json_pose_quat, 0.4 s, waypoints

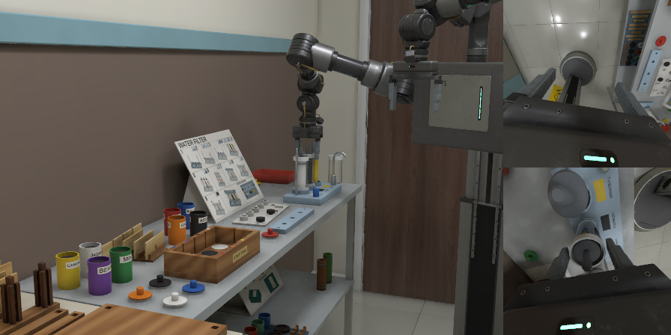R 189 -632 161, 0 0 -100, -45 89 0, 67. L 452 81 407, 0 0 -100, 26 -97 0, 110. Base. Camera 1800 1143 528, -59 -79 -17, -80 60 0
{"right": {"position": [0.189, -0.632, 0.161], "rotation": [0.001, 0.231, -0.973, 0.002], "gripper": 0.067}, "left": {"position": [0.452, 0.081, 0.407], "rotation": [0.002, -0.991, -0.131, 0.000], "gripper": 0.110}, "base": [0.000, 0.000, 0.000]}

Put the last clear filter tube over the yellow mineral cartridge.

{"right": {"position": [0.189, -0.632, 0.171], "rotation": [0.001, 0.231, -0.973, 0.001], "gripper": 0.068}}
